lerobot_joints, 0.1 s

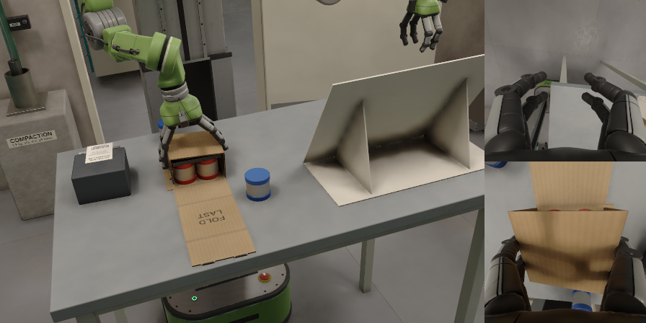R joints -19 -47 55 89 149 116 -105, 312 -85 57, 1 13 -99, -7 -99 -13, 126, tips 18 -75 146, 18 73 147, -18 77 146, -18 -75 146. L joints 85 5 51 49 131 132 -130, 119 676 140, 0 0 -100, 100 7 0, 57, tips 19 36 146, 18 -36 146, -18 -37 146, -18 37 146. Torso joints 844. Base. Camera 1331 -252 635, -82 23 -52, 31 95 -8
{"right_j1.pos": -18.8, "right_j2.pos": -46.9, "right_j3.pos": 54.7, "right_j4.pos": 89.3, "right_j5.pos": 148.5, "right_j6.pos": 115.5, "right_j7.pos": -104.9, "right_grip.pos": 100, "right_thumb_x.pos": 18.1, "right_thumb_y.pos": -74.7, "right_thumb_z.pos": 146.4, "right_index_x.pos": 18.4, "right_index_y.pos": 72.9, "right_index_z.pos": 146.7, "right_middle_x.pos": -18.4, "right_middle_y.pos": 76.8, "right_middle_z.pos": 146.0, "right_ring_x.pos": -18.4, "right_ring_y.pos": -75.0, "right_ring_z.pos": 146.3, "left_j1.pos": 85.3, "left_j2.pos": 5.2, "left_j3.pos": 50.8, "left_j4.pos": 48.8, "left_j5.pos": 131.4, "left_j6.pos": 132.4, "left_j7.pos": -129.9, "left_grip.pos": 45, "left_thumb_x.pos": 18.7, "left_thumb_y.pos": 36.3, "left_thumb_z.pos": 146.1, "left_index_x.pos": 18.4, "left_index_y.pos": -36.5, "left_index_z.pos": 146.4, "left_middle_x.pos": -18.4, "left_middle_y.pos": -36.9, "left_middle_z.pos": 146.3, "left_ring_x.pos": -18.4, "left_ring_y.pos": 36.8, "left_ring_z.pos": 146.1, "t1.pos": 844.4, "forward.pos": 0.0, "left.pos": 0.0, "turn_left.pos": 0.0}

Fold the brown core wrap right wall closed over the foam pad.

{"right_j1.pos": -18.8, "right_j2.pos": -47.1, "right_j3.pos": 54.6, "right_j4.pos": 89.1, "right_j5.pos": 147.9, "right_j6.pos": 115.3, "right_j7.pos": -105.0, "right_grip.pos": 93, "right_thumb_x.pos": 17.5, "right_thumb_y.pos": -50.5, "right_thumb_z.pos": 152.5, "right_index_x.pos": 18.4, "right_index_y.pos": 49.8, "right_index_z.pos": 153.7, "right_middle_x.pos": -18.4, "right_middle_y.pos": 51.4, "right_middle_z.pos": 154.5, "right_ring_x.pos": -18.4, "right_ring_y.pos": -40.4, "right_ring_z.pos": 154.2, "left_j1.pos": 85.3, "left_j2.pos": 5.1, "left_j3.pos": 50.9, "left_j4.pos": 48.9, "left_j5.pos": 131.4, "left_j6.pos": 132.4, "left_j7.pos": -129.9, "left_grip.pos": 45, "left_thumb_x.pos": 18.7, "left_thumb_y.pos": 36.7, "left_thumb_z.pos": 146.1, "left_index_x.pos": 18.4, "left_index_y.pos": -36.7, "left_index_z.pos": 146.4, "left_middle_x.pos": -18.4, "left_middle_y.pos": -37.7, "left_middle_z.pos": 146.2, "left_ring_x.pos": -18.4, "left_ring_y.pos": 37.8, "left_ring_z.pos": 146.1, "t1.pos": 844.2, "forward.pos": 0.1, "left.pos": 0.0, "turn_left.pos": 0.0}
